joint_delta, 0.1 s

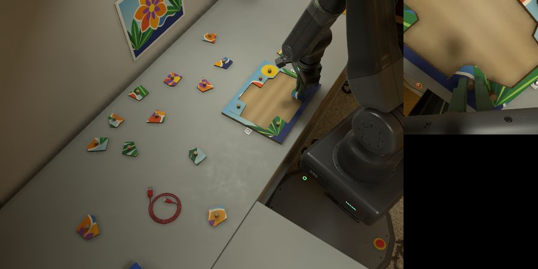R joints 95 39 121 1 19 -68, -29 -303 39, 1 -1 -100, -47 -88 0, 11. Torso joints 468. Base. Camera 653 114 937, -30 -47 -83, -77 63 -8

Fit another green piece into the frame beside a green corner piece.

R499510499501491500489 B500500500
